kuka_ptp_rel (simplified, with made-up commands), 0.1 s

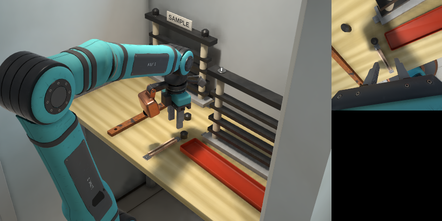R joints -14 -19 133 0 66 -151, 418 85 115, 0 -1 -100, -26 -97 0, 43. Camera -393 -704 945, 57 59 -57, 72 -69 0

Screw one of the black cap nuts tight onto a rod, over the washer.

PTP_REL {A1 0.25, A2 2.10, A3 -0.69, A4 0.05, A5 -1.28, A6 -0.70}
